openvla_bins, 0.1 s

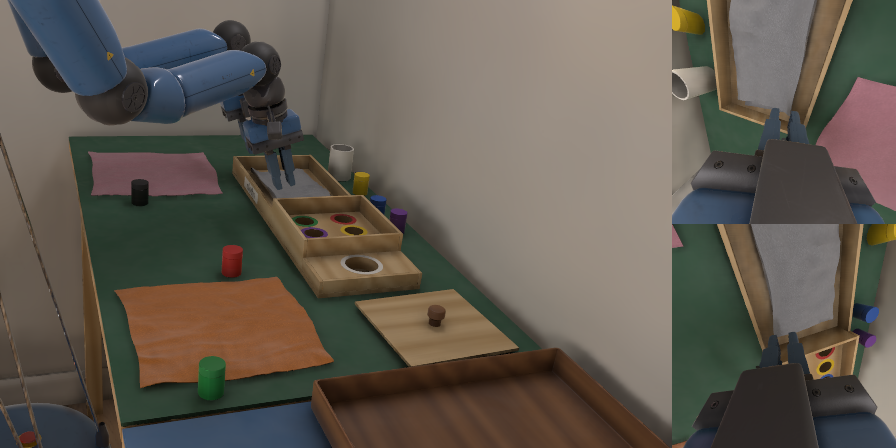R -98 -83 1409, 16 86 48, 92 -30 24, 15. L -168 -165 1577, 16 86 48, -92 31 -24, 15. Base. Camera 563, 11 -91 -39

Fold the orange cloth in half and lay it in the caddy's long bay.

127 128 119 126 125 130 48 126 128 120 127 127 130 48 128 128 128
